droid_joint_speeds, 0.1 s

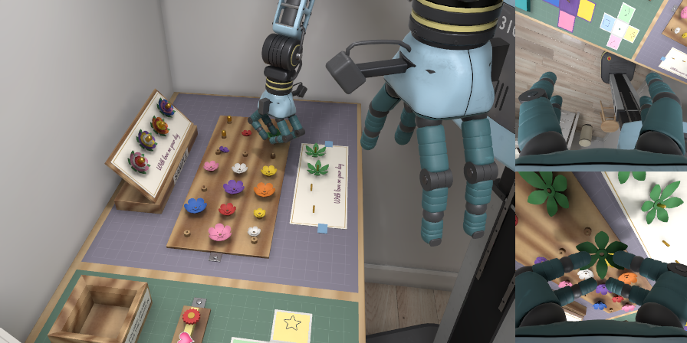R joints -38 118 -15 122 -103 24 103, 321 -380 66, 10 8 -99, -54 84 1, 23, tips 19 -19 109, 19 21 110, -19 13 107, -19 -13 107. L joints 140 63 -105 124 -54 103 -28, 330 220 440, 0 0 -100, 0 -100 0, 112, tips 19 66 131, 19 -66 131, -19 -66 131, -19 66 131. Torso joints 787. Base. Camera 534 523 715, -15 -77 -62, -98 20 -2

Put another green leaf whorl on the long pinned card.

[0.11, -0.83, 0.24, 0.12, -0.54, 0.89, 0.19, 0.93, 0.000, 0.000, 0.000, 0.000, 0.000, 0.000, 0.000, 0.000, 0.000, 0.000, 0.000, 0.000, 0.00, 0.00, 0.00, -0.01, 0.00, 0.01, 0.00, 0.00, 0.000, 0.000, 0.000, 0.000, 0.000, 0.000, 0.000, 0.000, 0.000, 0.000, 0.000, 0.000, -0.003, 0.000, 0.000, 0.00]
